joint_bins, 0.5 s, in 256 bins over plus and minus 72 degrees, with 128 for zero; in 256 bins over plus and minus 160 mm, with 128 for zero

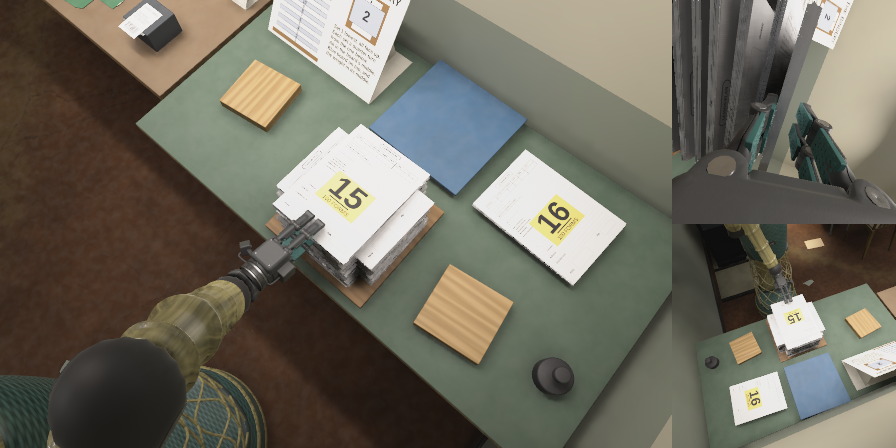R joints 142 3 22 131 20 67 70, 749 -79 206, 97 0 -25, 25 0 97, 27. Torso joints 617. Base. Camera 568 -405 1160, 22 28 -93, 67 -74 -7

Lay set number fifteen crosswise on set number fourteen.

135 129 128 124 142 98 117 106 128 128 128 128
